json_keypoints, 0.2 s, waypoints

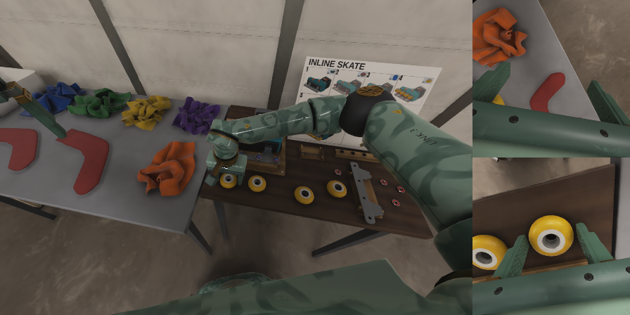R 446 -31 819, 1 -1 -100, 35 94 -1, 68. L 398 320 1108, 0 0 -100, -45 89 0, 110. Base. Camera 160 -12 1315, 60 -10 -80, -16 -99 0
{"right": {"points": [444.4, -30.2, 938.6, 430.3, -72.8, 818.9, 461.0, 9.9, 818.4]}, "left": {"points": [398.6, 320.4, 1228.1, 368.7, 378.3, 1108.1, 427.8, 262.5, 1108.0]}, "base": [0.0, 0.0, 0.000]}

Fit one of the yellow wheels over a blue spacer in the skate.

{"right": {"points": [445.0, -30.2, 939.3, 430.5, -72.8, 819.6, 461.0, 10.1, 819.0]}, "left": {"points": [398.5, 320.3, 1228.1, 368.6, 378.2, 1108.2, 427.7, 262.4, 1108.0]}, "base": [-0.1, 0.1, 0.000]}
